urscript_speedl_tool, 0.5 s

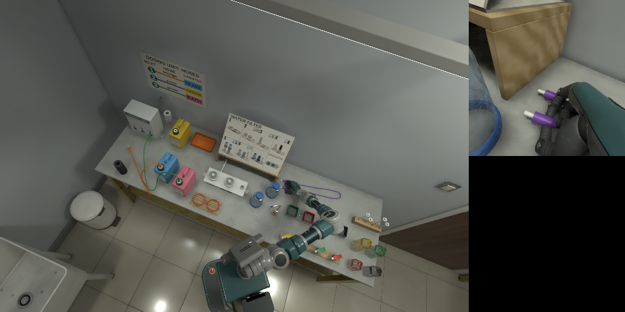R 510 1636 608, -49 87 8, 10 -4 99, 1, tips 18 36 104, 20 61 106, 7 43 70, -10 40 63, -21 39 57. Base. Camera 1631, 8 88 46, 100 -9 0

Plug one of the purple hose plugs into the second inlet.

speedl(in_tool([-0.001, -0.001, 0.003, 0.00, 0.00, 0.00]), a=5)
rq_move(255)
set_thumb([-0.003, -0.024, 0.016])
set_index([-0.004, 0.022, 0.016])
set_middle([0.000, 0.000, -0.010])
set_ring([0.000, 0.000, -0.006])
set_little([-0.001, 0.001, -0.007])
set_base([0.000, 0.000, 0.000])
